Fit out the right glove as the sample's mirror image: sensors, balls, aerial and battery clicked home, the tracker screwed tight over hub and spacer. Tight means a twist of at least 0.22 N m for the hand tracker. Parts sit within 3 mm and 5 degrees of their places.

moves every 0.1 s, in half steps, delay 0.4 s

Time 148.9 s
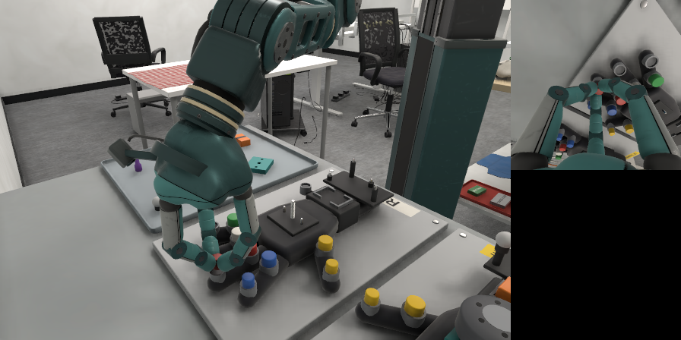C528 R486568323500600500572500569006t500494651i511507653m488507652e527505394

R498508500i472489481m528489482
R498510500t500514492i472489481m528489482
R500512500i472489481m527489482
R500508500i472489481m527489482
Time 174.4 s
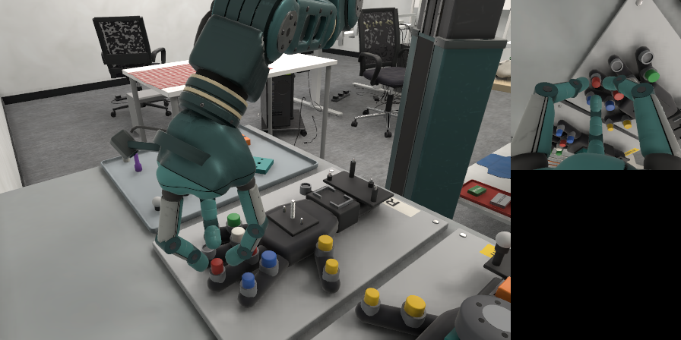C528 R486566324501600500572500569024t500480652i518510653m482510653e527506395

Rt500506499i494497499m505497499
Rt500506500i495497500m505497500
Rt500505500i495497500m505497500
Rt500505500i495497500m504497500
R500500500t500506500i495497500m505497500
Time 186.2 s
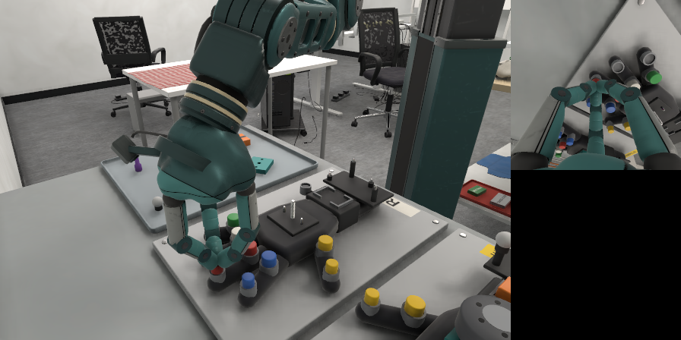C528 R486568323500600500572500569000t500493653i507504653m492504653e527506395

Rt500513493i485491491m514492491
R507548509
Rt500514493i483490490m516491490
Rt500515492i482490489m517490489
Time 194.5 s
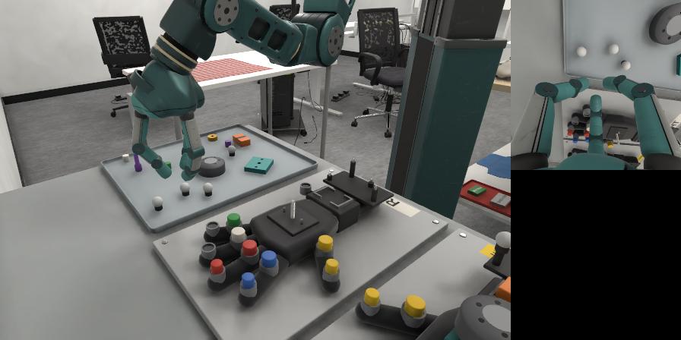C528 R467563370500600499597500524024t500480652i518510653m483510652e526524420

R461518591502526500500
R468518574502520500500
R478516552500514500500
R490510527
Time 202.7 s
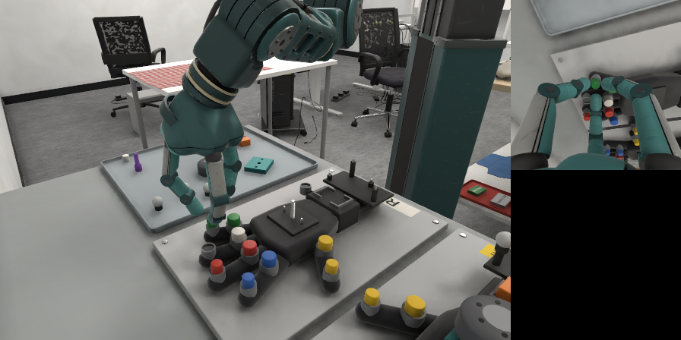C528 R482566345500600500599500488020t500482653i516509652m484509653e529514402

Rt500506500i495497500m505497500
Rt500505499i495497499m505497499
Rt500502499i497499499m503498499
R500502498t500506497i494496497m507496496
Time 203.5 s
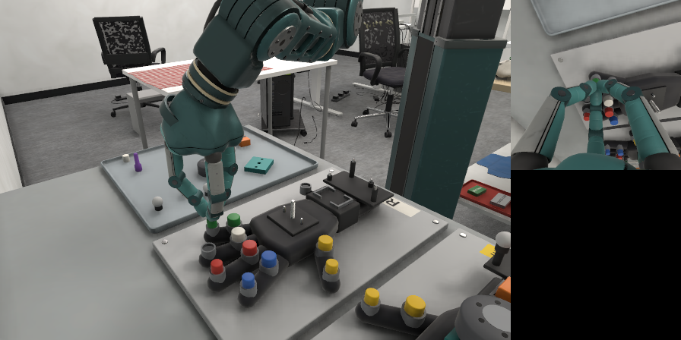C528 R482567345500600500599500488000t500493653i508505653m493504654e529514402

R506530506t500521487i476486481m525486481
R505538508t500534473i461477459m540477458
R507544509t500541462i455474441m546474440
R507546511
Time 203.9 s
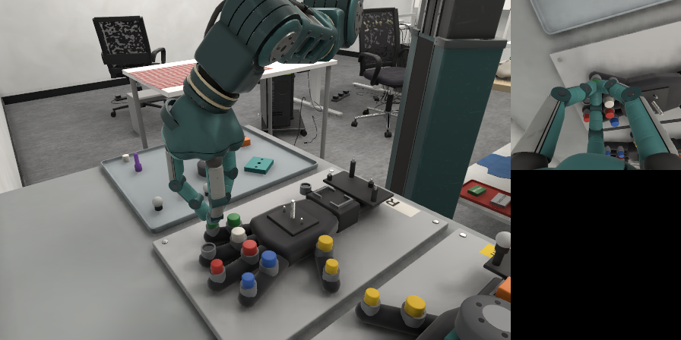C528 R482568345500600500599500488000t500493653i507504653m493504653e530513402

R507550511
hold
hold
R505540508
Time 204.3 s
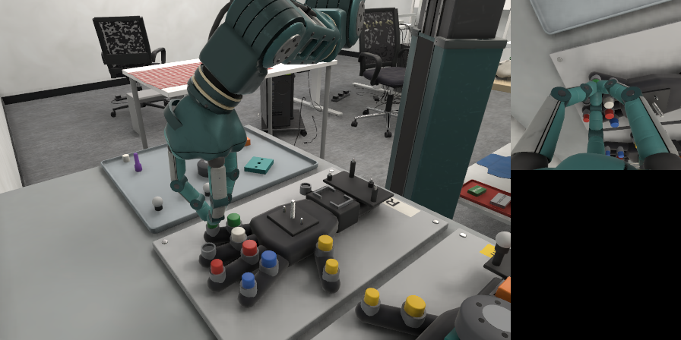C528 R483568345498600498599502488000t500494652i507504653m493504653e530514403

R502524504
R500510502
R500496500
R500490500
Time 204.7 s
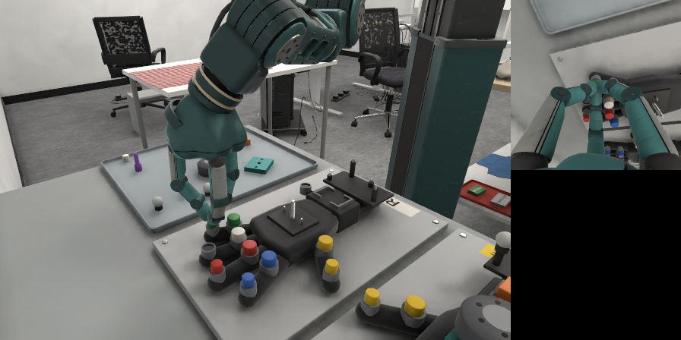C528 R483568345498600497599502488000t500494652i507504653m493504653e530514403

R500490500
hold
hold
Rt500537467i457475448m543475447
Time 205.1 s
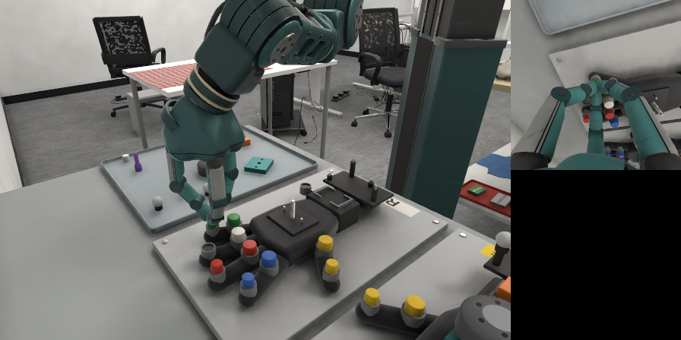C528 R483568345500600500599500488000t500494652i507504653m493504653e530514402

Rt500520484i473484474m528484474
Rt500496497i498499495m501499495
Rt500487501i509505500m490506500
Rt500487502i511506501
Ri509505502
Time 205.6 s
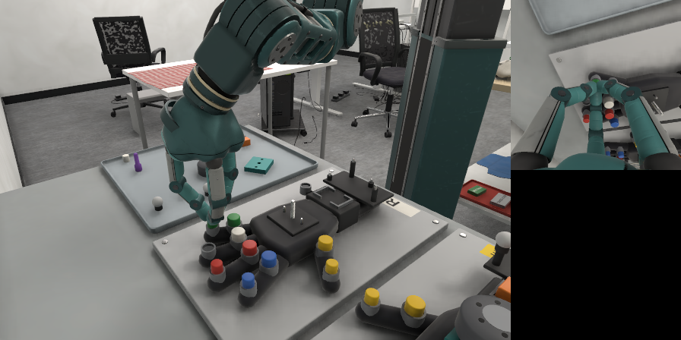C528 R482568345500600500599500488000t500494652i507504653m493504653e530514402

Ri504502501
hold
R500508500
R500522500
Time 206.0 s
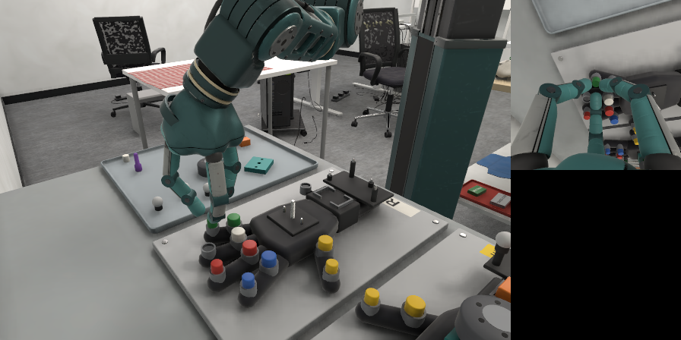C528 R482566345500600499599500488017t500482652i514508652m486508652e529513402

R500524500
hold
hold
hold
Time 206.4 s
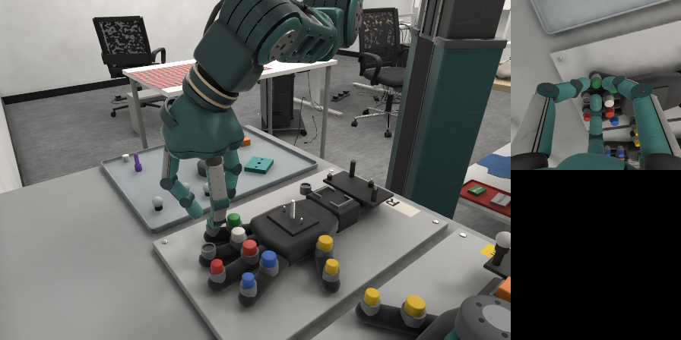C528 R482568345500600500599500488022t500481652i517510652m484509653e529513402

hold
Rt500505500i496497500m505497500
hold
Rt500505500i495497500m505497500
Rt500505500i495497500m505497500
Rt500505500i499500500m505497500
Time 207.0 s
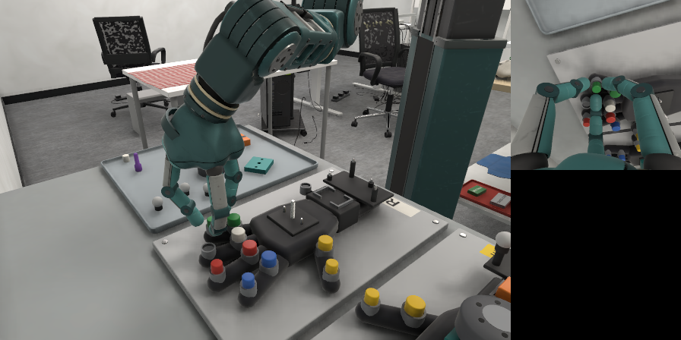C528 R482570345500600500599500488022t500481652i517510652m484509653e529513402

Rt500501499i497498498m502499498
Rt500509495i487493492m512493492
Rt500515491i479488487m519489486
Rm519489487
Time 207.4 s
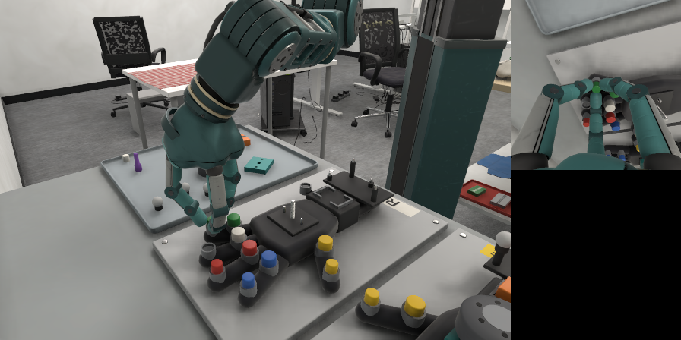C528 R482570345500600500599500488011t500486653i513507653m489507653e529513402

R500496500
R500494500m518490488
Rt500515492i480488487m519489487
Rt500517490i477487484m522488485
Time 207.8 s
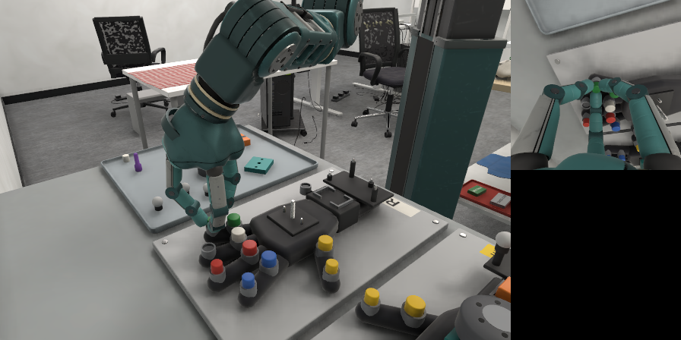C528 R482571345500600500599500488008t500488652i511507652m490506652e529513402

Rt500519489i475485482m524486483
Rt500520488i474485481m525486482
Rt500510495i486492492m513492492
Rt500499500i500500501m499500500
Ri501500500
Rt500499500i501501500m499501500
Rt500498500i501501499m499501500
Rt500497500i502501499m498501500
Rt500496500i503502499m497502500
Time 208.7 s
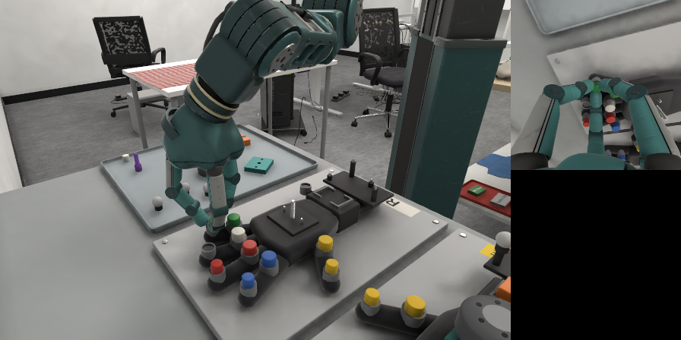C528 R482570345500600500599500488009t500487652i512507653m490506652e529513402

Rt500498500i502501500
Rt500499500m497502500
Rt500499500
R498484506
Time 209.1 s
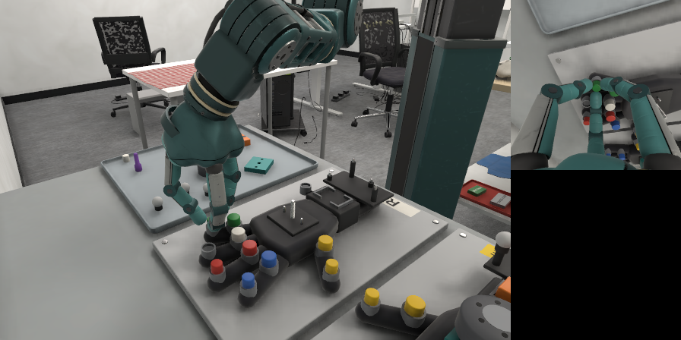C528 R482570345500600500599500488014t500485652i514508653m488507653e529513402

R493452511500498500500
R476440530
R455452561500496500500
R439470582502494500500
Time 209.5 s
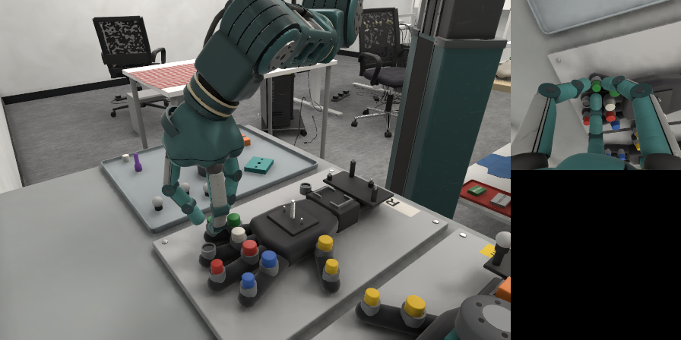C528 R482570345500600500599500488020t500482652i516509653m485509653e529513402

R433486587500492498500
R429498587500492500500
R431504587500494500500
R433508587502494500500
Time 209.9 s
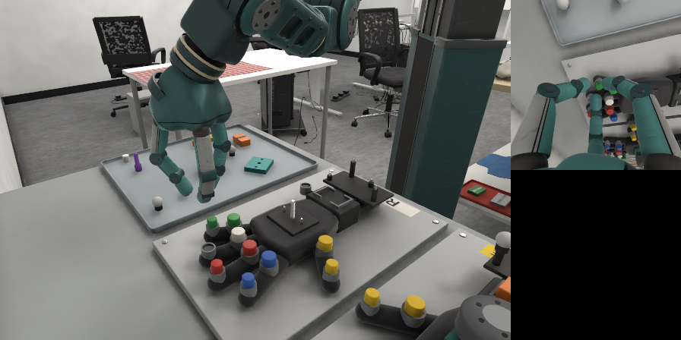C528 R477560352500600499599500490021t500482652i516509653m484509653e527516406

R433510587502492500500
R433514587500492500500
R433516587500492502500
R433518587500492502500
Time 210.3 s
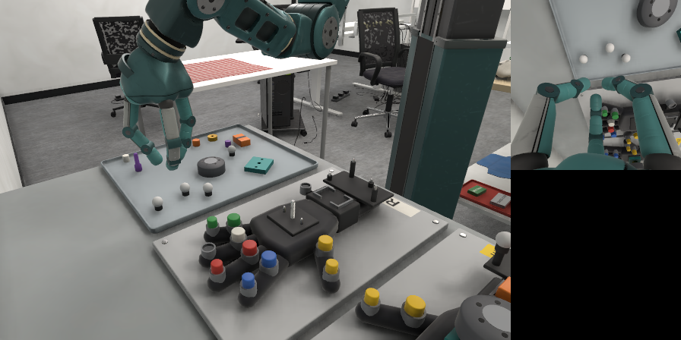C528 R462558370500600499600500495021t500481652i516509653m484509653e522520417

R433520587500494500500
R433520585500494500500
R435522583500494502500
R442524574500494502500
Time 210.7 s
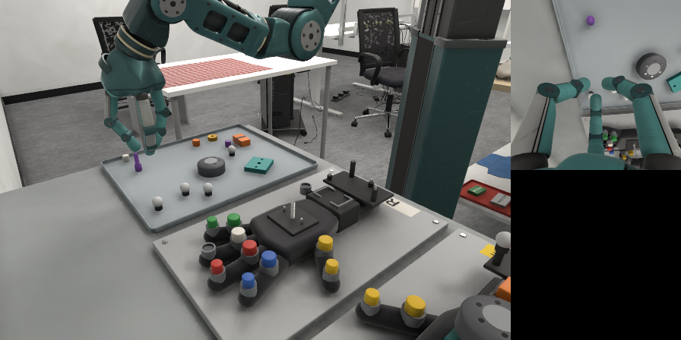C528 R448561389500600500600500501021t500481652i516509653m484509653e516522427

R455522559
R473516536
R489506515
hold
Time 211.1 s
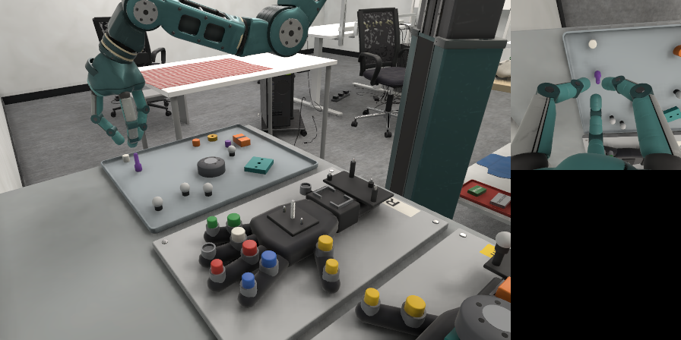C528 R433566408500600500600500506021t500481652i516509653m484509653e510521435

hold
hold
R500516498500498500500
R500532498
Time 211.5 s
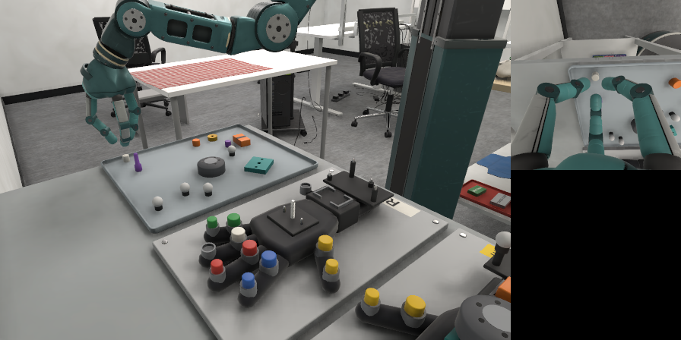C528 R426569417500600500600500507021t500481652i516509653m484509653e506519439

R500540498
R500538498
R500528498
R500516500
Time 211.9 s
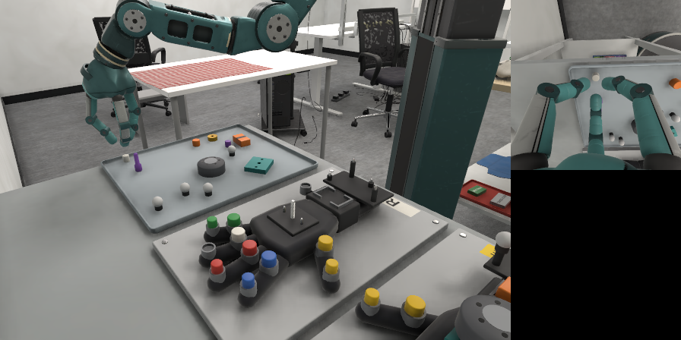C528 R426569417500600500600500508021t500481652i516509653m484509653e506520439

R500508500
hold
hold
hold
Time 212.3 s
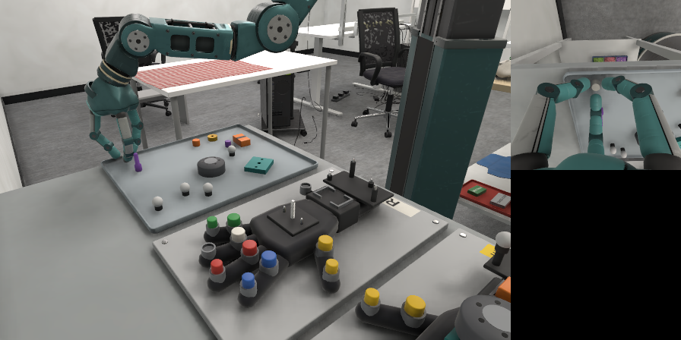C528 R427578416500600500600500508021t500481652i516509653m484509653e507520439

Rt500505500i495497500m505497500
hold
Rt500505500i495497500m505497500
Rt500505500i495497500m505497500
Rt500503498i495497497m505497497
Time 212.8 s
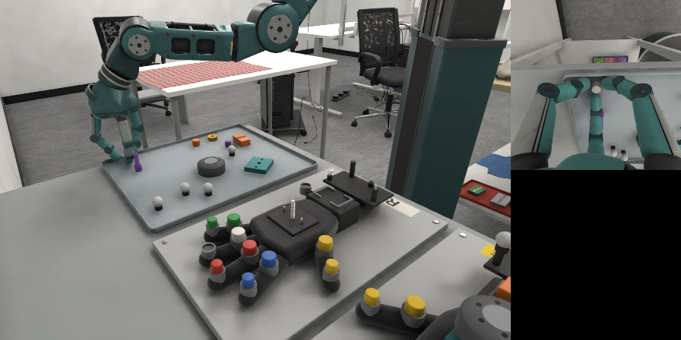C528 R426579416500600500600500508020t500482652i516509653m484509653e507520439

Rt500510494i486492491m514492491
Rt500517490i478487484m522487484
Rt500518490i476486483m523487483
R500482496
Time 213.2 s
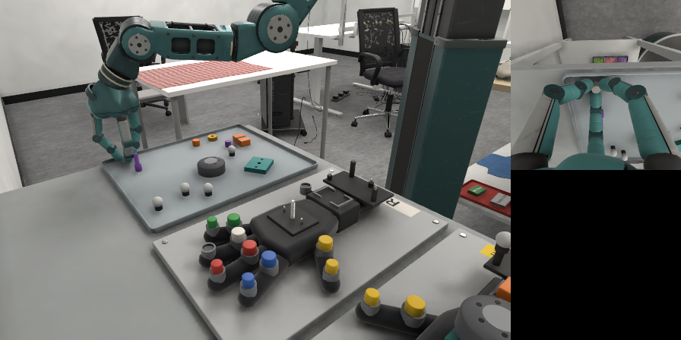C528 R426579416500600500600500508011t500486653i512507654m488507653e507520439

R503452486
R511436463500498500500
R521442433500494500500m522487484
R531454410500494500500
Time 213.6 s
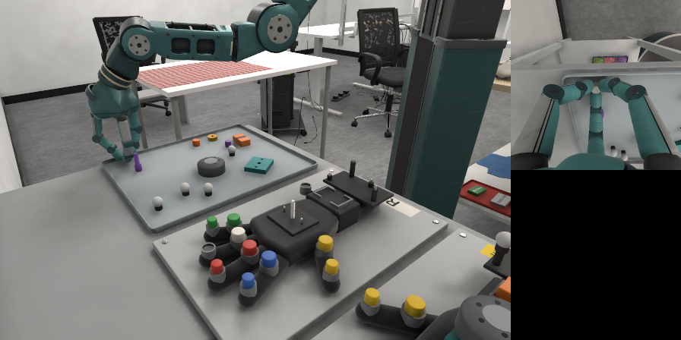C528 R427579416500600500600500508007t500488652i511506652m490506652e507520439

R538466403500494498500
R544474403500494498500
R548480403500494500500
R552486406500494500500
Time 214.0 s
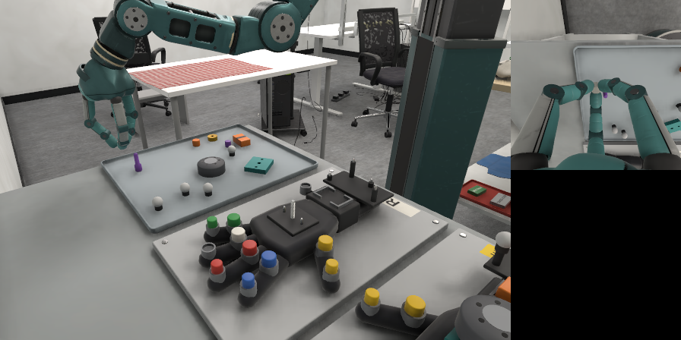C528 R430567406499600500599501511007t500488652i511506652m490506652e507519435

R555488408500492498500
R559490408500492498500
R563490411500492500500
R567494413500492500500
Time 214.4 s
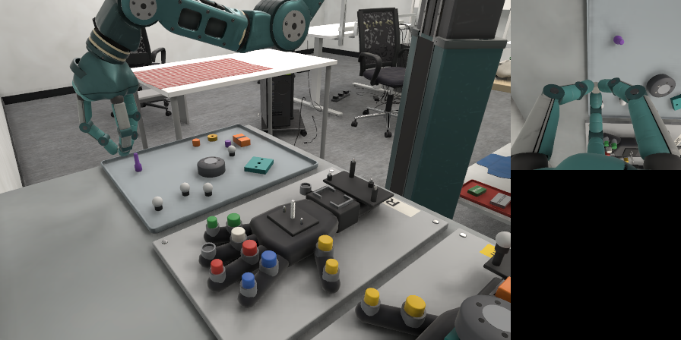C528 R439561384500600500599500515007t500488652i511506652m490506652e510517425

R569496417498494500500
R571498417498494500500
R574498420500494500500
R576502424500494500500
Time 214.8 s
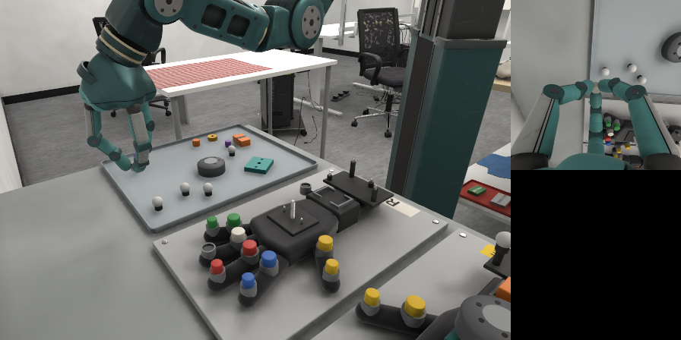C528 R453559365500600500598500521007t500488652i511506652m490506652e515515415

R576506426500494500500
R569510435500494500500
R554512448
R531510466
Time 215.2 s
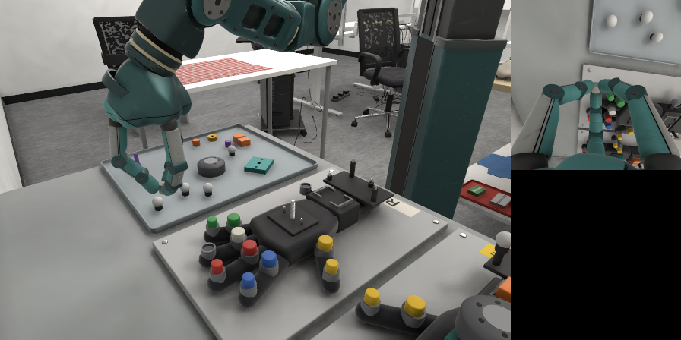C528 R466559349500600500597500525007t500488652i511506652m490506652e521513406

R513506487
R502500498
hold
hold
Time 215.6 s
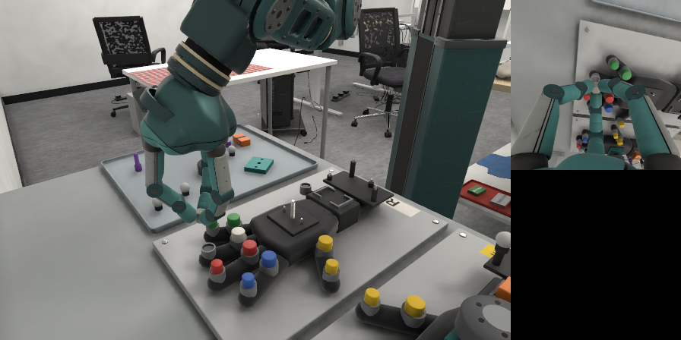C528 R482561334500600500596500529007t500488652i511506652m490506652e528510399

hold
R498518502
R498534502
R500536502
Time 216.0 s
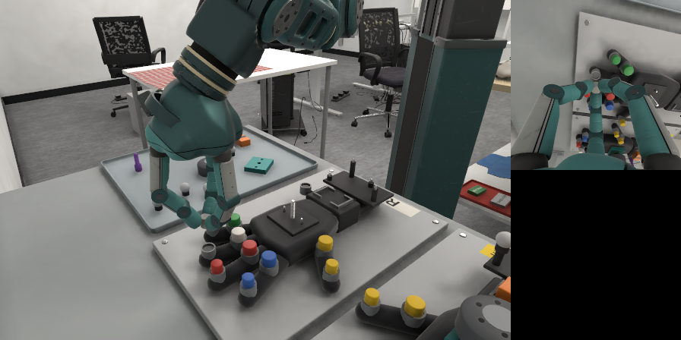C528 R483561333500600500596500528007t500488652i511506652m490506652e528509398

R500530500
R500522500
R500512500
R500510500
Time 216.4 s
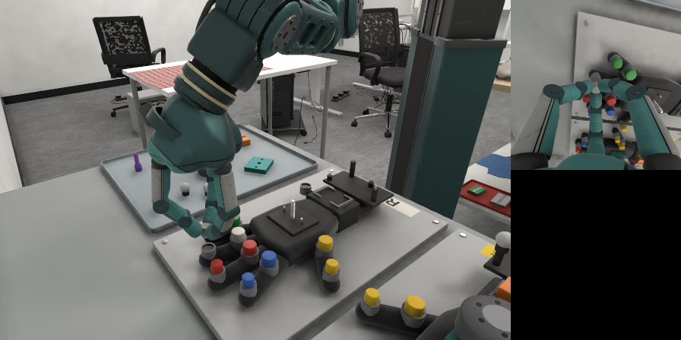C528 R483565334500600500596500528007t500488652i511506652m490506652e528509398

R500510500
hold
hold
Rt500513493i482489488m517490489
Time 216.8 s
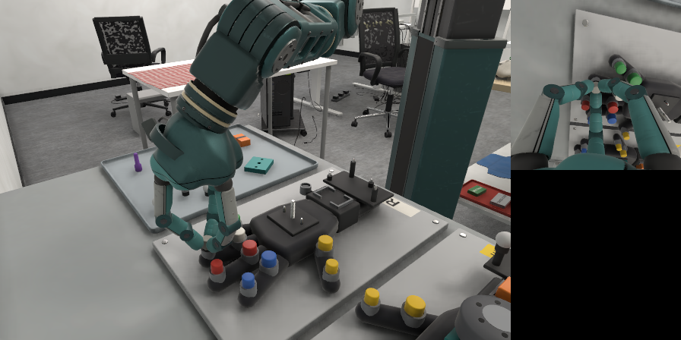C528 R482570334500600500596500528007t500488652i511506652m490506652e528509398

Rt500505498i494496497m506496497
Rt500499500i501500500m499500500
Rt500499500
Rt500498500i501501500m499501500
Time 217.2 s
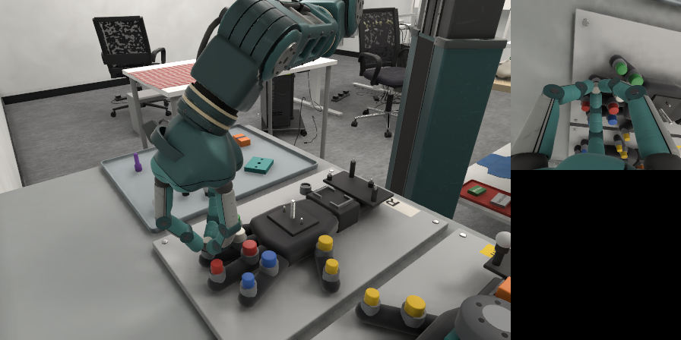C528 R482571333500600500596501528007t500488652i511506652m490506652e528509398

Rt500498500i502501500m498501500
Rt500497500i503501500m497501500
Rm498501499
Rt500499500m498501500
R500500500m498501500
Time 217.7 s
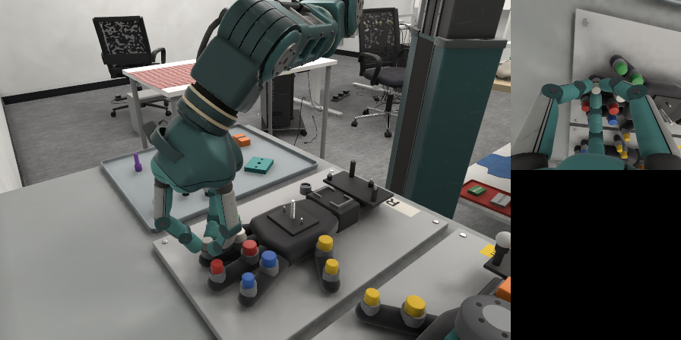C528 R482571333500600500596500528012t500486652i513507653m488507652e528509398

R500498500t500499500
R500480500
R500466500
R500474500
Ri501500500
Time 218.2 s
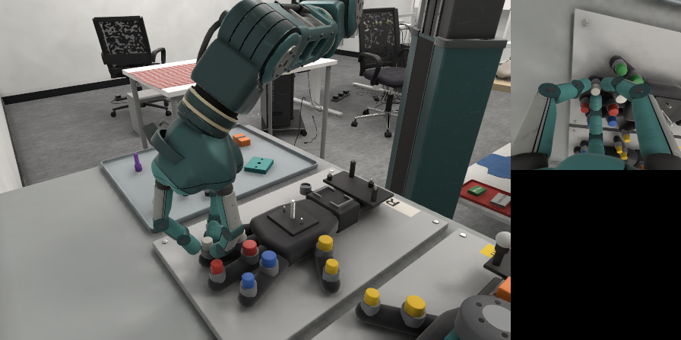C528 R483571334500600500596500528018t500483652i515509653m486508652e528509398

hold
R500500500
Rt500502501i497498500m502499501
Rt500504501i495497500m503498501
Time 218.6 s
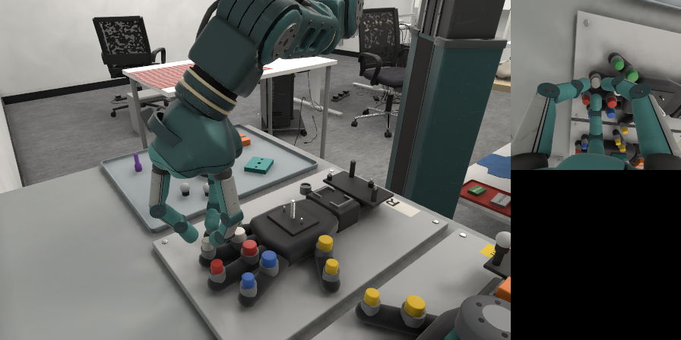C528 R483566334500600500596500528019t500482652i515509653m485509652e528509398

Rt500505500m504498500
Rt500506500i495497500m505497500
Rt500506500i495497500m505497500
Rt500505500i495497500m505497500
Rt500506499i495497499m505497499
Rt500502499i498499499m502499499
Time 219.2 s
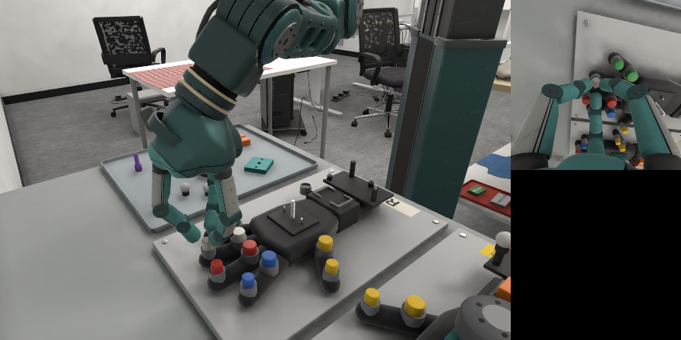C528 R483566334500600500596500528014t500485653i513507653m486508653e528509398

Rt500505498i494497497m506497497
R500502500
R500508500
R500514502
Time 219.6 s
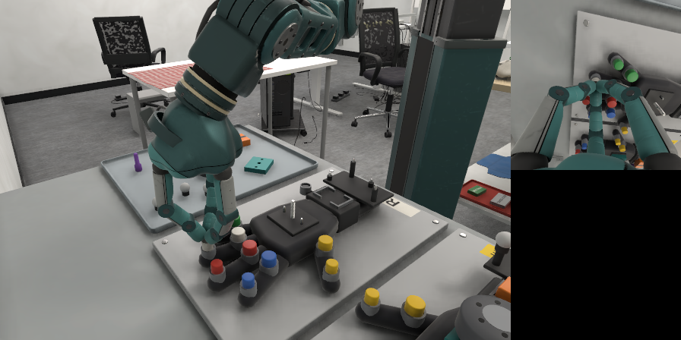C528 R483567334500600500596500528002t500491653i508504653m492505653e528509398

R502520504
R504528506t500511494i485492491m514492491
R505536508t500527481i467481470m532481471
R505542508t500539466i456475446m544475447
R505548510t500540463i455474440m545474441
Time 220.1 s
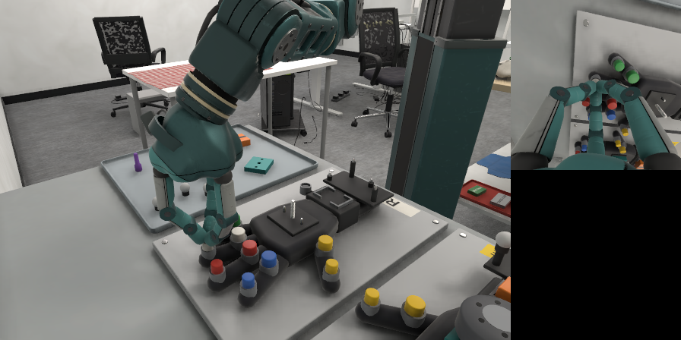C528 R482568334500600500596500529000t500493653i507504653m493504653e528509398

R505552510
R505554510
hold
R505550510
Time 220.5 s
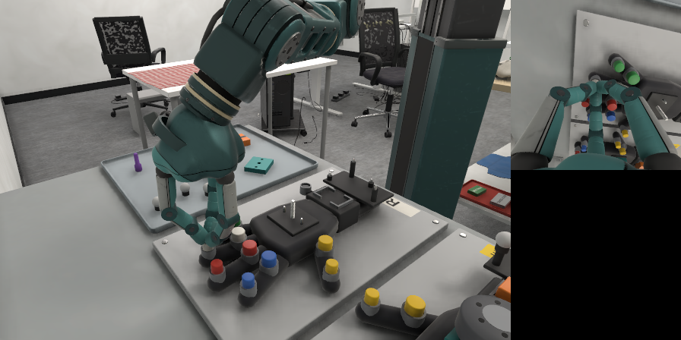C528 R483568334498600498596502529000t500494652i507504653m493504652e529510398

R504534506
R500516502
R500502500
R498492500
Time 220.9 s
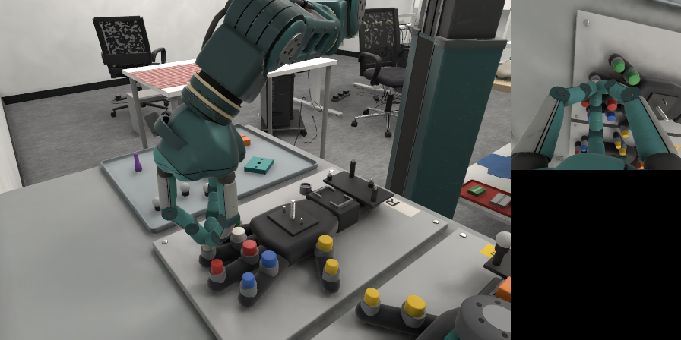C528 R483568334498600497596503529000t500494652i507504652m493504652e529510399

R498490500
Rt500537468i457475448m543475449
Rt500540463i455474440m545474441
hold
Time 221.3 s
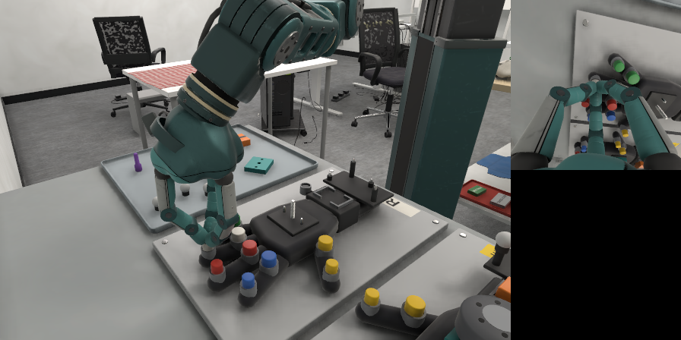C528 R483568334500600500596500528000t500494652i506504653m493504652e529510398

Rt500539464i455474441m545474442
Rt500530475i463479459m537479460
Rt500508492i486492487m514492487
Rt500490500i507504499m493504499
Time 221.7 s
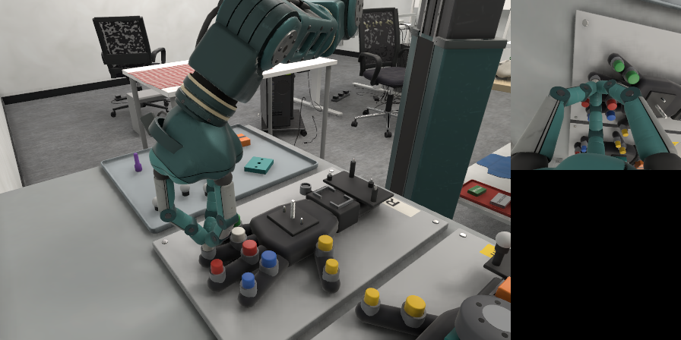C528 R483568334500600500596500528000t500494652i506504653m493504652e528509398

Rt500487501i510506500m490506500
R502498502
hold
Rt500499501m498501501
R502504500
R502514500
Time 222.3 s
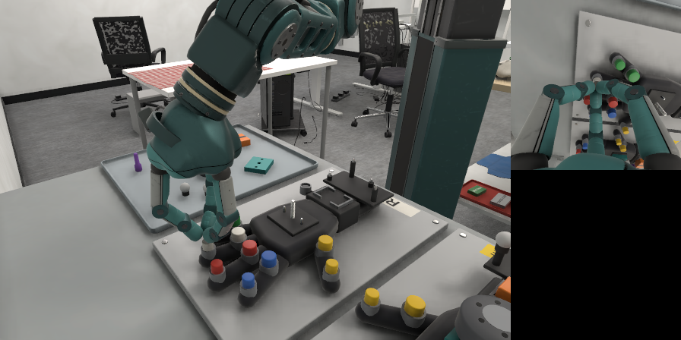C528 R482566333499600500596501528009t500486651i510506651m489506651e528509398

R502524500
R500520500
hold
hold
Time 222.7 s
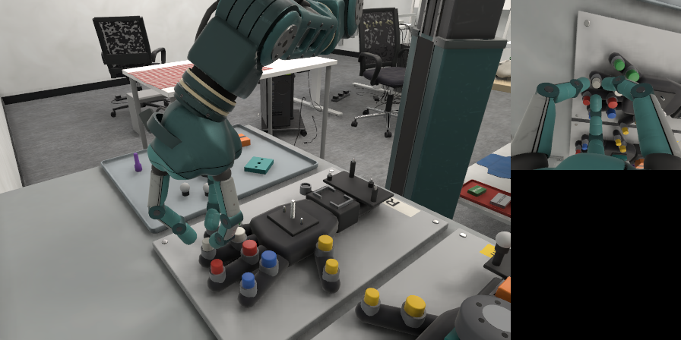C528 R482567333500600500596500528022t500481653i516510652m483510653e528509398

hold
Rt500504500i498499500m503498500
Rt500506500i496498500m505497500
Rt500506500
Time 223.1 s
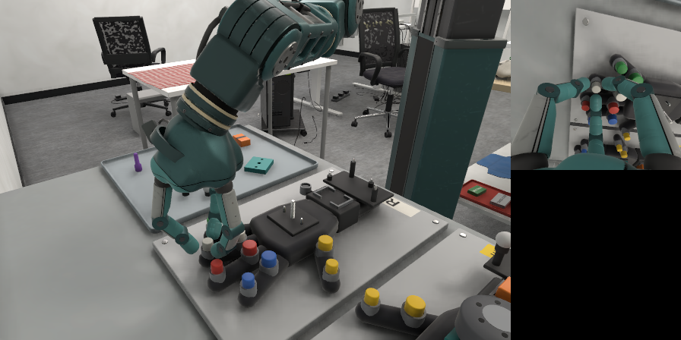C528 R482570333500600500596500528022t500481653i517510652m483510653e528509398

Rt500506500i496498500m505497500
Rt500501499i496498500m505497500
Ri499500500m503498500
Rt500510495i490494494m510494494
